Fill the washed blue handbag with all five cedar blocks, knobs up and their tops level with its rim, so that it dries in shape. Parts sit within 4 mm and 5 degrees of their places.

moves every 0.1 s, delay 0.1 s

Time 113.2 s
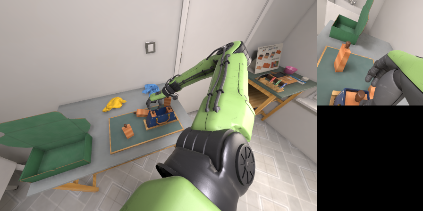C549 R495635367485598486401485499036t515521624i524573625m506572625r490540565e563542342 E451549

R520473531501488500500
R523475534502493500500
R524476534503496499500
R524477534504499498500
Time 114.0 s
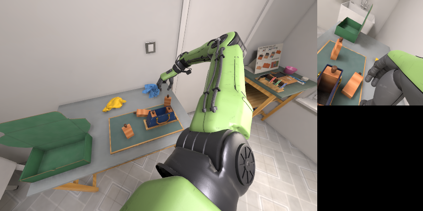C549 R515616396491599494401491489036t515521624i524573625m506572625r490540566e558537344 E451549

R521484533506505491500
R513490521504504493500
hold
R500500501
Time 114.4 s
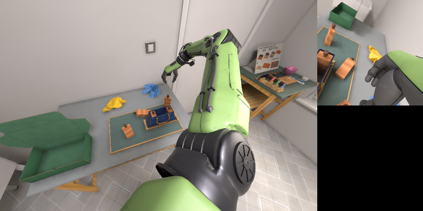C549 R521611406499600500400499494036t515521624i524573625m506572625r490540566e554536345 E451549

hold
hold
R500504500e499503500
R499510500e499509500
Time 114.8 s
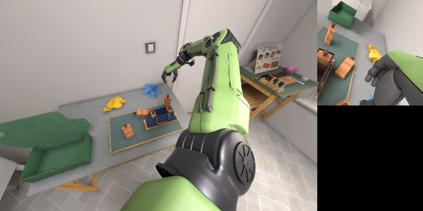C549 R521611406500600500400500494036t515521624i524573625m506572625r490540566e554536345 E451549

R500517500e499517500
R500523500e500522500
R500528500e500524500
R500529500e500524500
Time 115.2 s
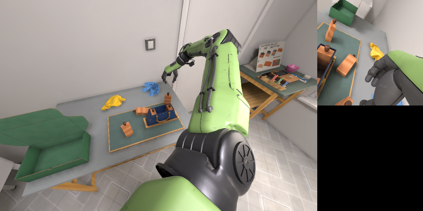C549 R521613406500600500400500494036t515521624i524573625m506572625r490540566e554535345 E451549

R500525500e500523500
R500523500e499523500
R500523501e499523500
R500523501e499523500
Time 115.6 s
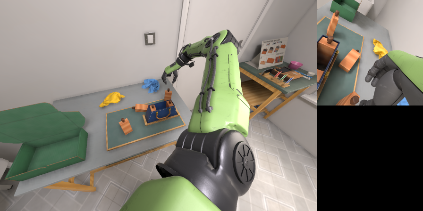C549 R521613406500600500400500494036t515521624i524573625m506572625r490540566e554535345 E451549

R499523501e499523500
R499523500e499523500
R499522500e499523500
R500519500e499522500
